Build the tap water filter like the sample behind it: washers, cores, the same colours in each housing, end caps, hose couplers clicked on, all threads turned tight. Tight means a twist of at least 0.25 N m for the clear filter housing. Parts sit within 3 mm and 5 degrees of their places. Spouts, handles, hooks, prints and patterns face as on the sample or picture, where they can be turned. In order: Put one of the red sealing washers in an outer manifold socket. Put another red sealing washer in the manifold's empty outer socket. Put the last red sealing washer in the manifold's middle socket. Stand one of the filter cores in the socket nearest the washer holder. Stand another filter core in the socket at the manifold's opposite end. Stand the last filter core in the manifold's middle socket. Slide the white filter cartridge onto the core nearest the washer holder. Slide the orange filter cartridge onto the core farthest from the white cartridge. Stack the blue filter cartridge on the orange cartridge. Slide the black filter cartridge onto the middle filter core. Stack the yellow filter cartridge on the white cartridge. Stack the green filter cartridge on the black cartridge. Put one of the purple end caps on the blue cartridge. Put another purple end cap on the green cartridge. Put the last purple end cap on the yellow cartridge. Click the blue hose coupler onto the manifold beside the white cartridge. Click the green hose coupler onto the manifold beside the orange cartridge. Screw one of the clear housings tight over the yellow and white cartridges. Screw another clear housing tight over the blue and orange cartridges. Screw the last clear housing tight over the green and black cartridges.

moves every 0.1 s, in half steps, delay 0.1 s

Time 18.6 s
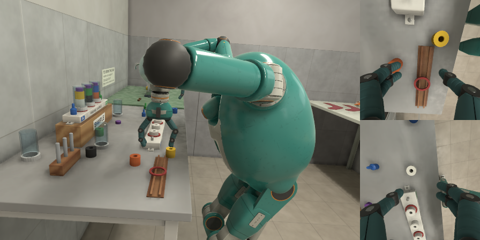C516 R493556576500600500599500487067t500457646i512542647m488541647e560482606 L485574438499600500600501501077t500548645i512453647m488454647e495504365

L512526425
L508528447
L504526471
L502516489
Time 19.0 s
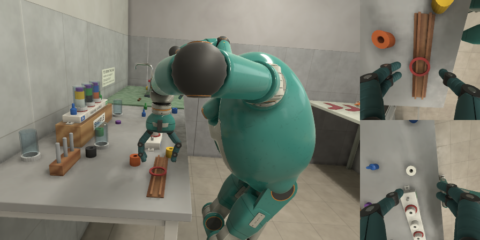C516 R493556576500600500599500487067t500457646i512542647m488541647e559482606 L487580422500600500600500501077t500548645i512453647m488454647e508505352

hold
hold
L498512501500502500500t500495500i500504500m500504500
L499522503i500505500m500505500
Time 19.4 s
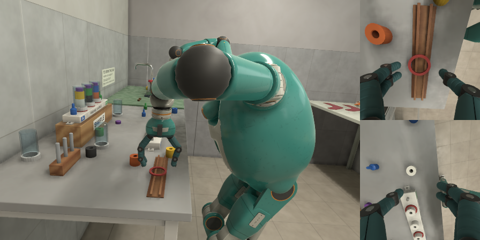C516 R493556576500600500599500487067t500457646i512542647m488541647e559482606 L488582421500600500600500501077t500548645i512453647m488454647e509506351

L499528503t500495500i500505500
L500528500t500495500i500505500m500505500
L500522500t500495500i500505500m500505500
L500512500t500495500i500505500m500505500
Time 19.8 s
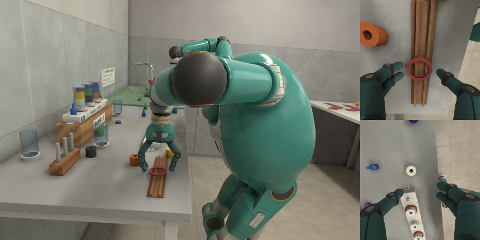C516 R493556576500600500599500487067t500457646i512542647m488541647e559482606 L488587421500600500600500500067t500542645i512458647m488459647e508509352

L500506500t500495500i500505500m500505500
Lt500495500i500505500m500505500
Lt500495500i500505500m500505500
Lt500495500i500505500m500505500
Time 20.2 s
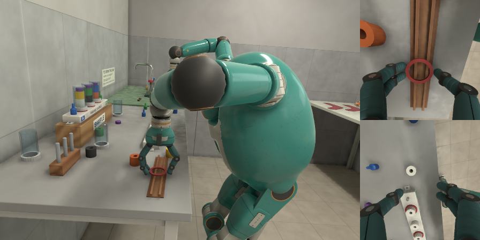C516 R493556576500600500599500487067t500457646i512542647m488541647e559482606 L488589421500600500600500500055t500536645i512464647m488464647e508510352

Lt500501500i500501500m500501500
L500498500t500497499i500502499m500502499
L500490500t500493499i500505499m500505499
L500484500t500489498i500506499m500506499
L500488500i500506499m500506499
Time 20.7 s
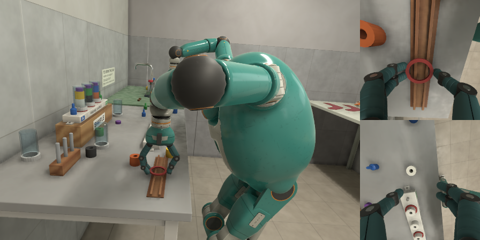C516 R493556576500600500599500487067t500457646i512542647m488541647e559482606 L488589421500600500600500500051t500535645i512466646m488467647e508510352

Li500507499m500507499
Li500508499
hold
L500498500
L497484507e494486506
L496470519
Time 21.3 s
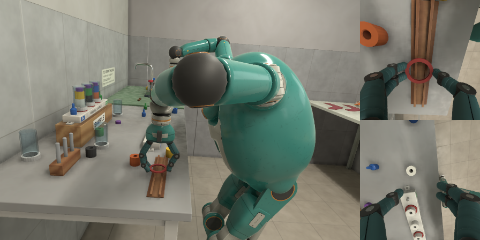C516 R493556576500600500599500487067t500457646i512542647m488541647e559482606 L488587421500600500600500500049t500533645i512467646m488467646e508509351

L494458545
L492456570
L488460593
L488468604e427490588
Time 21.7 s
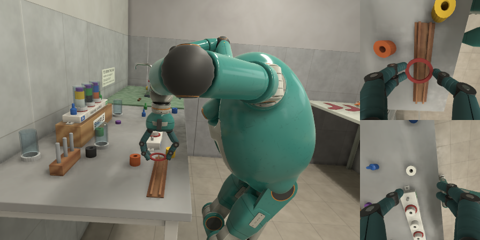C516 R493556576500600500599500487067t500457646i512542647m488541647e559482606 L486578430500600500600500500049t500533645i512467646m488467646e501506358

L487474610502500499500
L487478610
L488484612
L487486610
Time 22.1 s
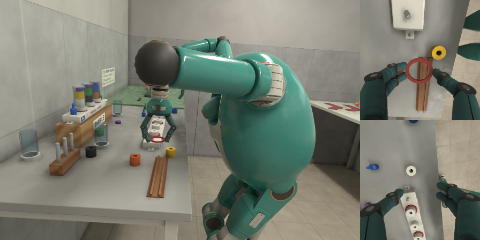C516 R493556576500600500599500487067t500457646i512542647m488541647e559482606 L484572453500600500600500500049t500533645i512467646m488467646e486505379

L487490610e467496609
L487492610e476494608
L488496612e484498612
L488500612
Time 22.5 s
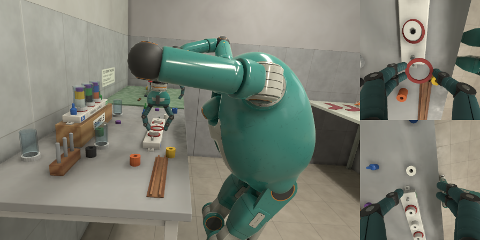C516 R493556576500600500599500487067t500457646i512542647m488541647e559482606 L481570474500600499600500500049t500533645i512467646m488467646e479505403

L488504612
L487506610
L487512603
L489520592
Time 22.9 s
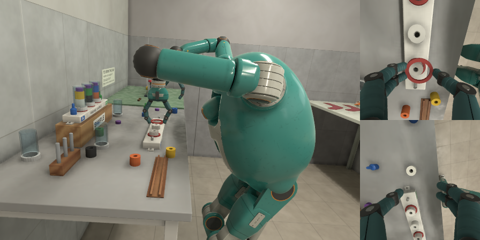C516 R493556576500600500599500487067t500457646i512542647m488541647e559482606 L479571501501600499600499500049t500533645i512467646m488467646e478506426

L491524566
L496524537
L497516514
hold
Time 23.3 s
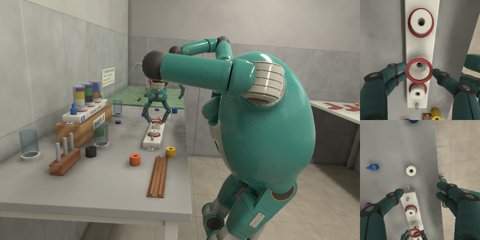C516 R493556576500600500599500487067t500457646i512542647m488541647e559482606 L477575516501600499600499500049t500533645i512467646m488467646e481510441

hold
hold
L500508500
L498514501
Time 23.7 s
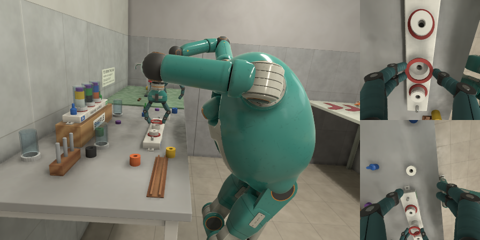C516 R493556576500600500599500487067t500457646i512542647m488541647e559482606 L477576516500600500600500500049t500533645i512467646m488467646e481510442

L498516501
L500516500
L502516499
L500516500
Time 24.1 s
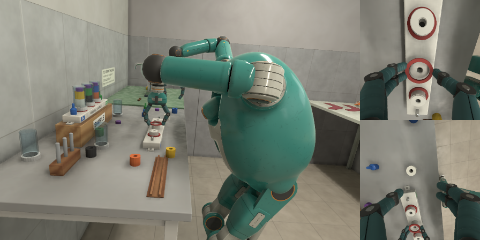C516 R493556576500600500599500487067t500457646i512542647m488541647e559482606 L476579516500600500600500500049t500533645i512467646m488467646e481512442

L500514500
L500512500
L500508500
hold
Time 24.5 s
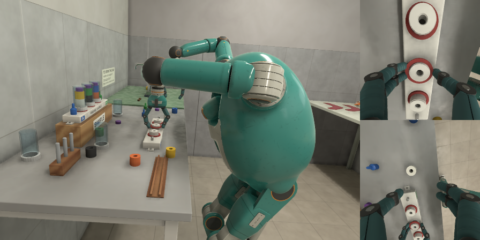C516 R493556576500600500599500487067t500457646i512542647m488541647e559482606 L476582516500600500600500500049t500533645i512467646m488467646e481514442

hold
L500498500t500493498i500505499m500505499
Lt500498500i500502500m500502500
L500496500t500501500i500499500m500499500
L500492500t500502500i500498500m500498500
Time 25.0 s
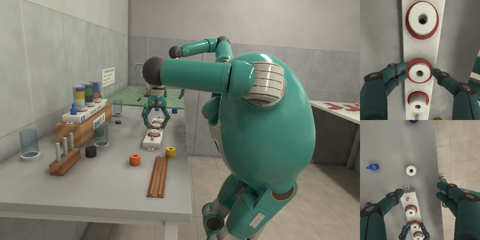C516 R493556576500600500599500487067t500457646i512542647m488541647e559482606 L476582516500600500600500500051t500534645i512466647m488467647e481514442

L498482497500496500500t500503500i500496500m500496500
L493472490500488500500t500504500i500496500m500496500
L480460470500468500500t500507500i500494500m500493500
L464452447500450500500i500495500
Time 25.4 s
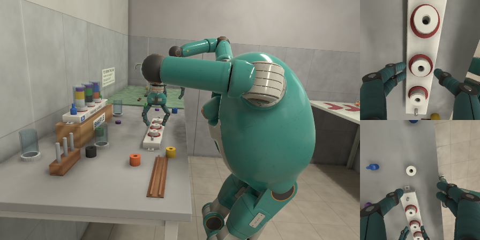C516 R493556576500600500599500487067t500457646i512542647m488541647e559482606 L476579515500600500600500504057t500537645i512463647m488464647e481512441

L451454427500438500500
L444460417499436498500
L440466410499434498500
L439470409499434498500
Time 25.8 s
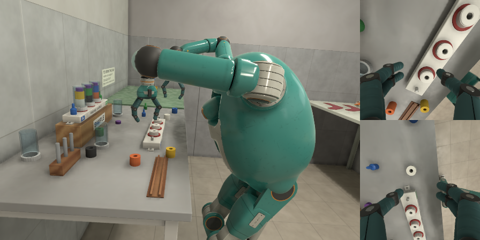C516 R493556576500600500599500487067t500457646i512542647m488541647e559482606 L465568499500600500587500550067t500543645i512459647m488458647e478506427

L439474409500434500500
L437478407498434501500
L436480405497434499500e507480435
L437482407499434498500
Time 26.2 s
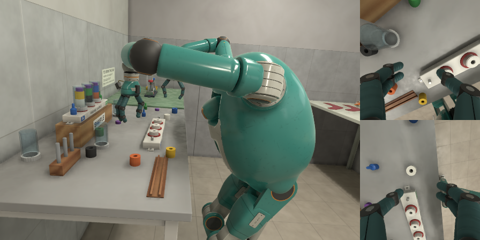C516 R493556576500600500599500487067t500457646i512542647m488541647e559482606 L452563479500600500552500585067t500543645i512458647m488458647e478503410

L437482407500434500500
L437486407500436500500
L437488407500436500500
L437490407498434501500
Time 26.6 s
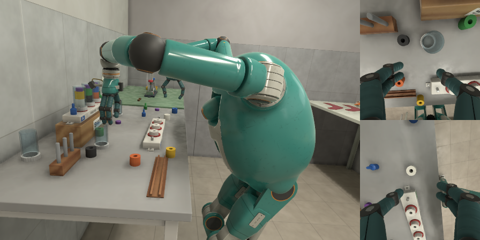C516 R493556576500600500599500487067t500457646i512542647m488541647e560482606 L438559459501600501506499600067t500543645i512458647m488458647e480500398

L437492407498434501500
L437494407498436501500
L436496405500436500500
L437498407500434500500
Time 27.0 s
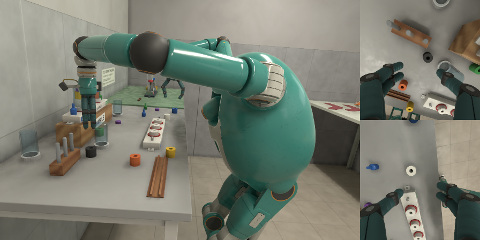C516 R493556576500600500599500487067t500457646i512542647m488541647e560482606 L424557438500600501458499591067t500543645i512458647m488458647e482500391

L441506412498434501500
L448512422498438501500
L462518444498450501500
L478520467498462501500
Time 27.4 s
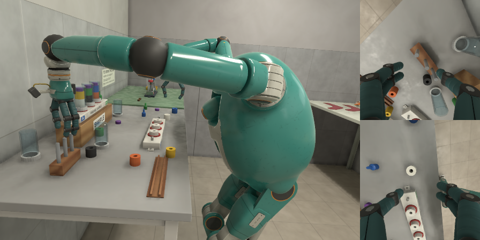C516 R493556576500600500599500487067t500457646i512542647m488541647e559482606 L413559420500600501421499561067t500543645i512458647m488458647e482502390

L490514485498480501500
hold
L498500501500500500500
hold
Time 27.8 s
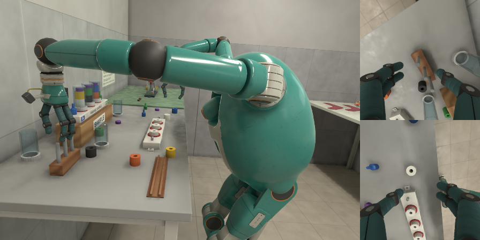C516 R493556576500600500599500487067t500457646i512542647m488541647e559482606 L411561417500600501414499551067t500543645i512458647m488458647e481504392

hold
L500502500t500496500i500504500m500504500
L502504499t500495500i500505500m500505500
L502506499t500495500i500505500m500505500
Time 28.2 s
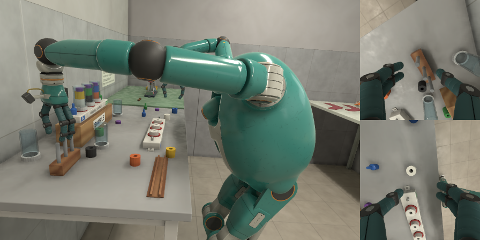C516 R493556576500600500599500487067t500457646i512542647m488541647e559482606 L410561418500600501414500551066t500542645i512459647m488459647e481504392

L500506500t500495500i500505500m500505500
L501504502t500495500i500505500m500505500
L501504502t500495500i500505500m500505500
L502504499t500495500i500505500m500505500
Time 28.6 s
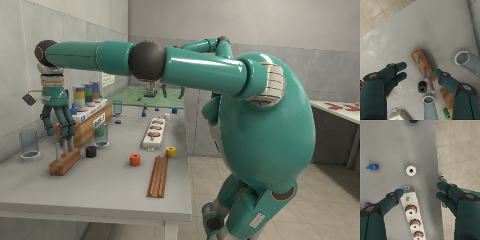C516 R493556576500600500599500487067t500457646i512542647m488541647e559483606 L411562418500600501414500551052t500535645i512466647m488466647e481505392

L502506499t500495500i500505500m500505500
L500506500t500495500i500505500m500505500
L500506500t500495500i500505500m500505500
L501504502t500495500i500505500m500505500
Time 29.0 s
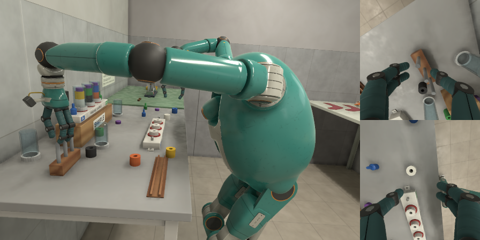C516 R493556576500600500599500487067t500457646i512542647m488541647e559483606 L411563418500600501414500551042t500530645i512471647m488470647e481505391

L503504501t500495500i500505500m500505500
L502506499t500495500i500505500m500505500
L500508500t500495500i500505500m500505500
L500522500t500495500i500505500m500505500
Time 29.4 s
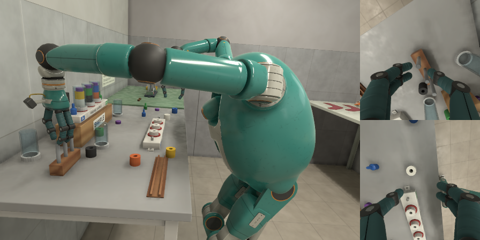C516 R493556576500600500599500487067t500457646i512542647m488541647e559482606 L411565418500600501414500551029t500523645i512477647m488477647e481506391

L500534500t500495500i500505500m500505500
L500530500t500495500i500505500m500505500
L501516502t500495500i500505500m500505500
Lt500495500i500505500m500505500
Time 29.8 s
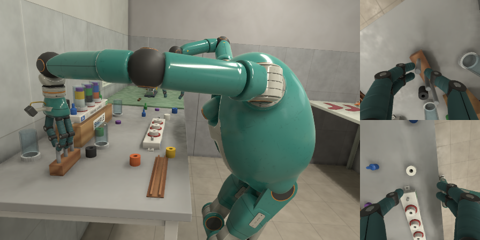C516 R493556576500600500599500487067t500457646i512542647m488541647e559483606 L411570418500600501414500551017t500517645i512483647m488483647e481508390

Lt500495500i500505500m500505500
Lt500495500i500505500m500505500
Lt500495500i500505500m500505500
Lt500501500i500501500m500505500
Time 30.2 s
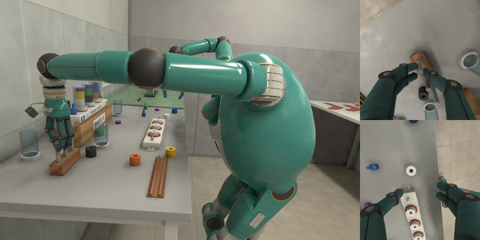C516 R493556576500600500599500487067t500457646i512542647m488541647e559482606 L411571418500600501414500551007t500512646i512488647m488488647e481509390

L500498500t500501500m500505500
L499486498m500505500
L499468498t500490496i500508497m500505497
L500442500t500481491i500514494m500510494
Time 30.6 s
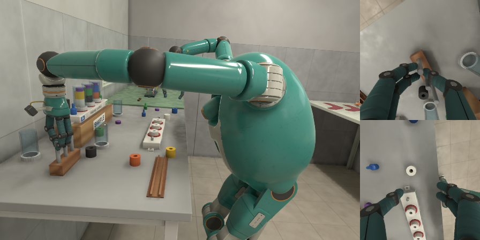C516 R493556576500600500599500487067t500457646i512542647m488541647e559483606 L411569418500600501414500551005t500513646i512488647m488494647e481508390

L502422503t500476487i500519491m500514492
L510410515t500480489i500520491m500511494
L522408529497500499500t500483491i500522490e510444508
L538420549t500486493i500521491m500506497
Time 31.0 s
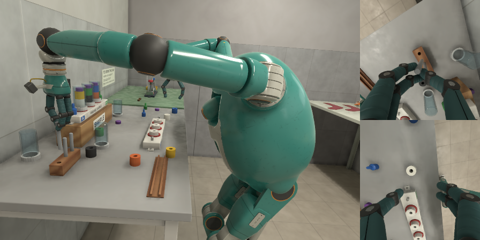C516 R493556576500600500599500487067t500457646i512542647m488541647e559482606 L412554419500600501414499551000t500506643i512487647m488500643e482501391

L552438564t500491496i500516493m500502499
L561460572499500498500t500495498i500513495m500499501
L564472577499500498500
L566482581498500497500
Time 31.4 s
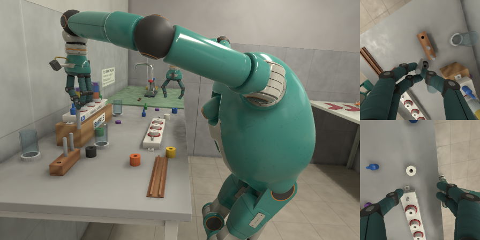C516 R493556576500600500599500487067t500457646i512542647m488541647e559482606 L424540433500600499414501551000t500508644i512487647m488499644e484491391

L567490582
L569498584499502498500
L567506582499502498500
L567510582499500498500
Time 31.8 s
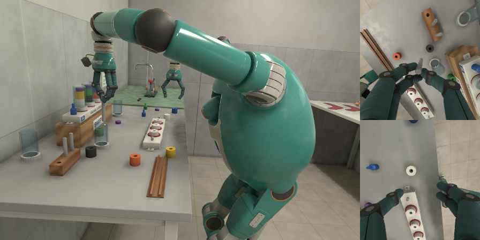C516 R493556576500600500599500487067t500457646i512542647m488541647e559482606 L439538451501600497414502551000t500508644i512487647m488499644e485487393

L567512582499500498500
L567516582499500498500e494490545
L566520581
L566522581499500498500
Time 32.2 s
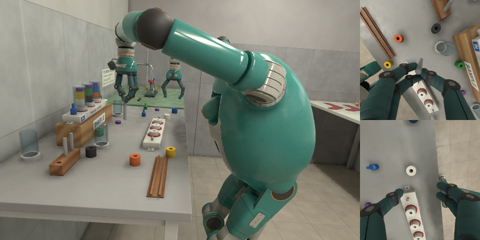C516 R493556576500600500599500487067t500457646i512542647m488541647e559482606 L453541469502600495414504551000t500508644i512487647m488499644e483486402

L567528578498500497500
L565532579
L564534577499500498500
L559538569499500498500
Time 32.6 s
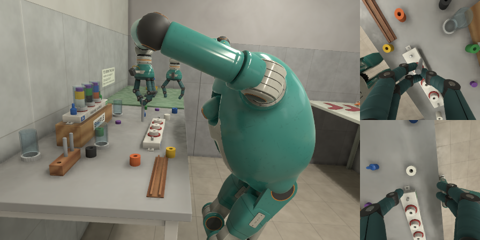C516 R493556576500600500599500487067t500457646i512542647m488541647e559482606 L468548486503600494414506551000t500508644i512487647m488499644e482486414

L548538557
L528526534
hold
L500500500i500514494
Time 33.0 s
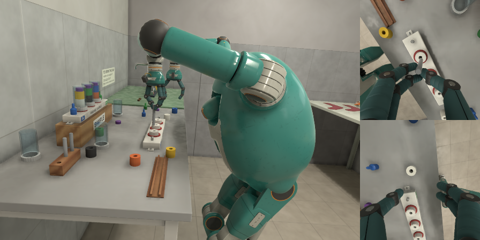C516 R493556576500600500599500487067t500457646i512542647m488541647e559482606 L476554496504600493414507551000t500508644i512487647m488499644e481489425

hold
L500502500
L504512507499500498500
L509522511
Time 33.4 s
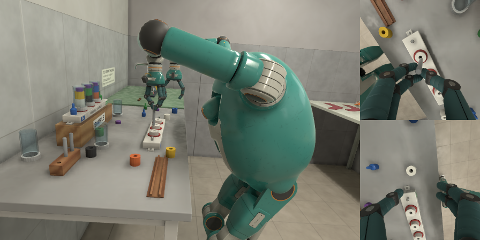C516 R493556576500600500599500487067t500457646i512542647m488541647e559482606 L476554496504600493414507551000t500508644i512487647m488499644e481489425

L508516509
hold
hold
L500500500
hold
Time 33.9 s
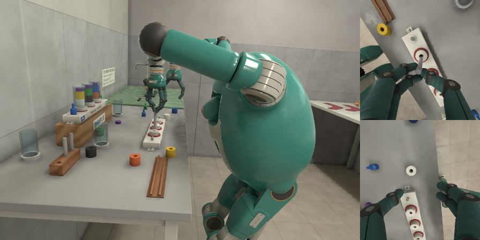C516 R493556576500600500599500487067t500457646i512542647m488541647e559482606 L477557497504600493414507551000t500508644i512487647m488499644e481491427

L499504498498500501500
L498508494497500502500
L498510494495500503500
L498510494
L498510497t500495498
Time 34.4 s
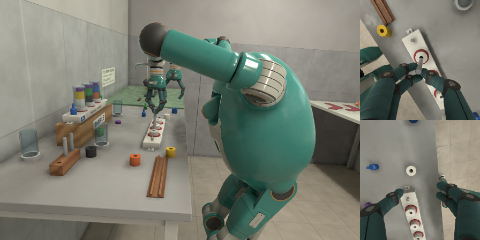C516 R493556576500600500599500487067t500457646i512542647m488541647e559482606 L477558497503600491414507551000t500508644i512487647m488499644e481491428

L499512498498500501500
L500512500
L501512502
L501512502
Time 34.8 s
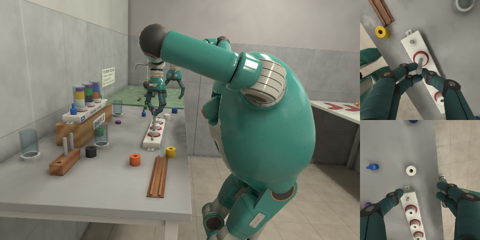C516 R493556576500600500599500487067t500457646i512542647m488541647e559482606 L477561496502599489414507550000t500509645i512488647m488499644e481492428

L500516500t500492496i500515493m500502498
L499518498t500489496i500517493m500504498
L501520497t500487494i500518492m500505497
L501518497t500485493i500519491m500506497
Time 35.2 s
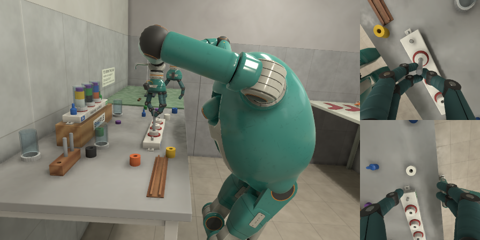C516 R493556576500600500599500487067t500457646i512542647m488541647e559482606 L477562496502599490414507550000t500509644i512489646m488500643e481493428

L499518498t500483491i500521490m500507496
L500518500t500482491i500522489m500508496
L500518500
L499518498
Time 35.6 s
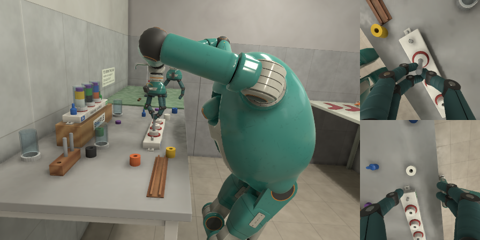C516 R493556576500600500599500487067t500457646i512542647m488541647e559482606 L477565496502599489414507551000t500508644i512488646m488501642e481494429

L501520497
L501518497
L498500501
L499500498t500481489i500519492
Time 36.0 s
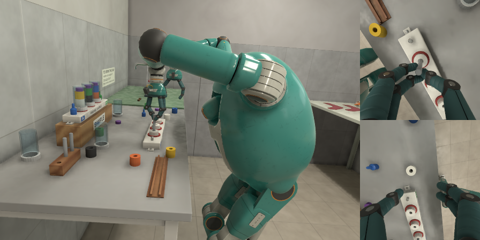C516 R493556576500600500599500487067t500457646i512542647m488541647e559482606 L477566496502599490414507550000t500507644i512488646m488502642e480495429

hold
hold
L500502500
hold
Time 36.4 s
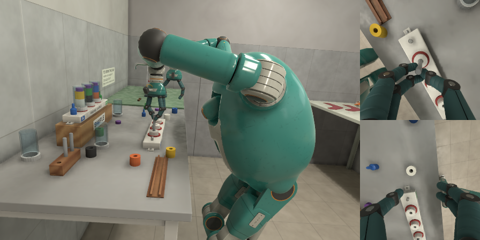C516 R493556576500600500599500487067t500457646i512542647m488541647e559482606 L477566496502599489414507551000t500507644i512488646m488502642e480494429

Lt500483491i500519493m500506497
Lt500492496i500509497m500503498
Lt500501500i500500499m500499500
L500498500t500502500i500499500m500498500
L500496500t500503500i500497500m500497500
L499486498t500503500i500497500m500496500
L499474498t500510500i500491499m500485502
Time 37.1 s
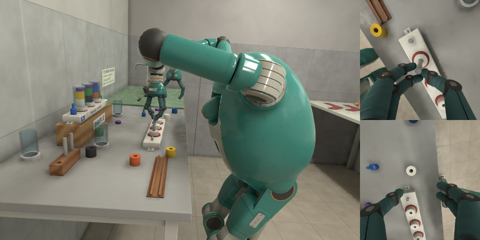C516 R493556576500600500599500487067t500457646i512542647m488541647e559482606 L477565496502599489414507550001t500510644i512485647m488499642e480494429

L496466486t500512501i500492500m500482503
L488464472t500510501i500495500m500484503
L478470445503500501500t500506501m500490502
L467478419
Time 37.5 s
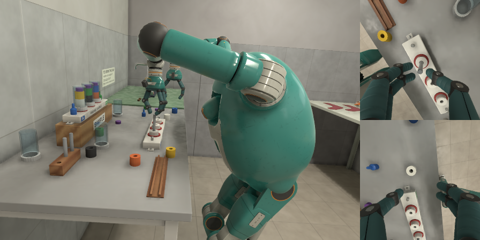C516 R493556576500600500599500487067t500457646i512542647m488541647e559482606 L475558492502599490414507551025t500521645i512477646m488482645e481491425

L460486401503500501500m500497501
L460490401
L460494401502500499500
L459496403502500499500
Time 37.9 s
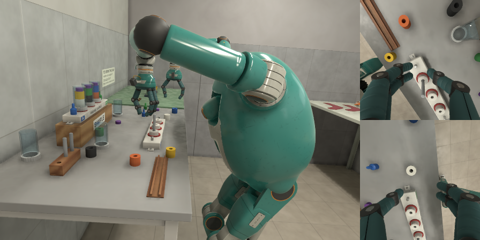C516 R493556576500600500599500487067t500457646i512542647m488541647e559482606 L467555471501600492414505551028t500523645i512477646m488478646e481489405

L457498401503500501500
L459500400
L460500401501500502500e529504425
L460500401501500502500e532500433
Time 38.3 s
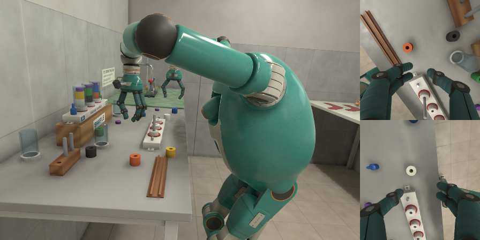C516 R493556576500600500599500487067t500457646i512542647m488541647e559482606 L458555450501600494414504551028t500523645i512477646m488478646e486491386

L460502401503500501500
L460502401
L460504401
L460502401501500502500
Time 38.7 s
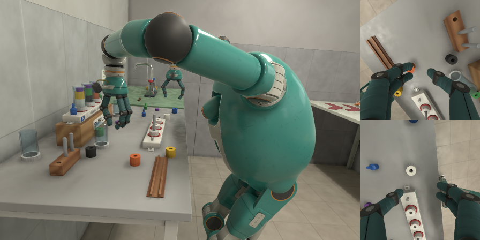C516 R493556576500600500599500487067t500457646i512542647m488541647e559482606 L449555429501600496414503551028t500523645i512477646m488478646e493492372

L460504401503500501500
L459504403503500501500
L459504400
L460504401501500502500e519504478
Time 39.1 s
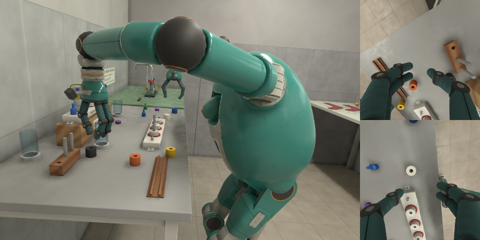C516 R493556576500600500599500487067t500457646i512542647m488541647e559482606 L442555410501600499414502551028t500523645i512477646m488478646e499495363

L462506408
L465504415501500502500
L474502436501500502500
L483502456501500502500
